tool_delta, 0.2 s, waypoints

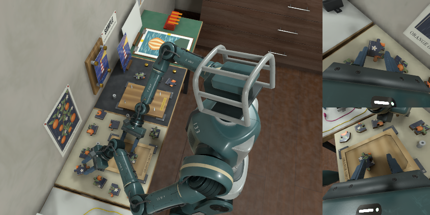R -148 1340 678, -37 64 -67, -88 0 48, 58. L -337 1344 571, -75 62 -23, -30 0 95, 48. Base. Camera 1391, 1 83 56, 100 -2 0

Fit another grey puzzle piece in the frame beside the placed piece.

R502539492478501518500 L475487457488500509492 B500500500
